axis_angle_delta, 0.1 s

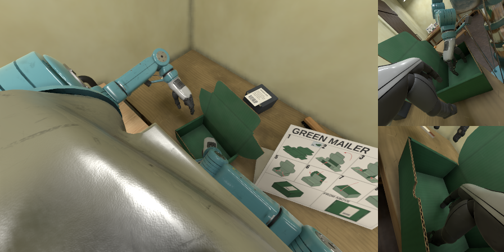R 305 158 17, 0 1 -100, 83 55 1, 42, tips 13 8 124, 14 86 125, 6 44 64. L 354 339 123, -3 -24 -97, -11 97 -24, 39, tips 15 -9 125, 16 -84 125, 6 -43 74. Base. Head 45 60. Camera 82 46 658, 36 36 -86, 71 -71 0

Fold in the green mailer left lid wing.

right position: -0.1 -0.5 -1.4; rotation: -0.89 0.27 -0.37 0.9; gripper: 2.7; thumb: 0.3 0.8 0.0; index: 0.1 -0.7 0.0; middle: 0.0 0.0 0.0
left position: 1.0 1.4 0.5; rotation: -0.47 0.19 0.86 8.6; thumb: -0.1 -0.1 0.0; index: 0.0 0.0 0.0; middle: 0.0 0.0 0.1
base: 0.0 0.0 0.0
